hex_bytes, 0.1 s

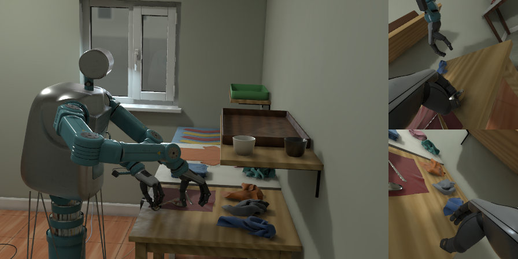R 18 607 1621, 0 100 0, 93 0 37, 47, tips 15 16 125, 21 78 126, 4 78 125. L -136 680 1787, 21 97 -12, -83 24 50, 0, tips 14 -40 123, 20 -54 124, 4 -56 123. Base. Camera 710, 1 21 98, 100 -4 0

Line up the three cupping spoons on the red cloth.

8008008008008008008308008008008008008008008008008327EE7FF800800800FFF80182A81B8008008007FE7F980F800800800
